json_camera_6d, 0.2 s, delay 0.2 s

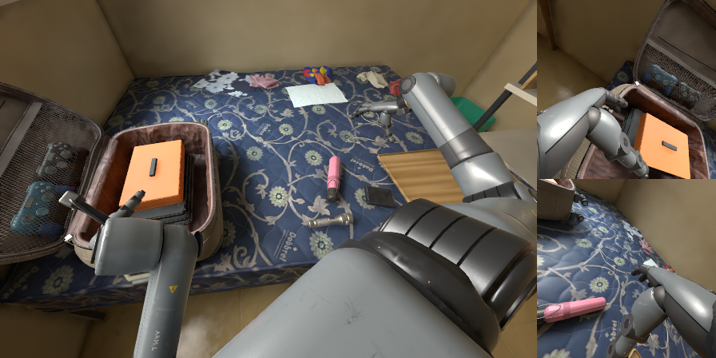R 369 -176 749, 0 64 77, -51 -66 56, 96, tips 17 -37 106, 32 129 106, 6 131 107, -21 131 104. L -322 80 465, -24 -40 88, 67 -73 -15, 96, tips 17 13 122, 29 -106 123, 6 -107 125, -18 -107 121. Base. Head -38 50. Camera 722, 0 -64 -77
{"right": {"position": [0.369, -0.176, 0.749], "rotation": [-0.861, 0.391, -0.325, -0.508, -0.658, 0.556], "gripper": 0.096, "thumb": [0.017, -0.037, 0.106], "index": [0.032, 0.129, 0.106], "middle": [0.006, 0.131, 0.107], "ring": [-0.021, 0.131, 0.104]}, "left": {"position": [-0.322, 0.080, 0.465], "rotation": [-0.700, -0.556, -0.448, 0.670, -0.728, -0.146], "gripper": 0.096, "thumb": [0.017, 0.013, 0.122], "index": [0.029, -0.106, 0.123], "middle": [0.006, -0.107, 0.125], "ring": [-0.018, -0.107, 0.121]}, "base": [0.000, 0.000, 0.000], "head": [-0.664, 0.871]}

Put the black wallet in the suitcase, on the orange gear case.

{"right": {"position": [0.392, -0.119, 0.766], "rotation": [-0.941, 0.260, -0.216, -0.338, -0.718, 0.608], "gripper": 0.096, "thumb": [0.017, -0.024, 0.116], "index": [0.031, 0.116, 0.117], "middle": [0.006, 0.118, 0.118], "ring": [-0.019, 0.116, 0.116]}, "left": {"position": [-0.371, 0.098, 0.441], "rotation": [-0.684, -0.562, -0.464, 0.676, -0.728, -0.114], "gripper": 0.096, "thumb": [0.017, 0.013, 0.122], "index": [0.029, -0.106, 0.123], "middle": [0.006, -0.107, 0.125], "ring": [-0.018, -0.107, 0.121]}, "base": [0.000, 0.000, 0.000], "head": [-0.663, 0.871]}
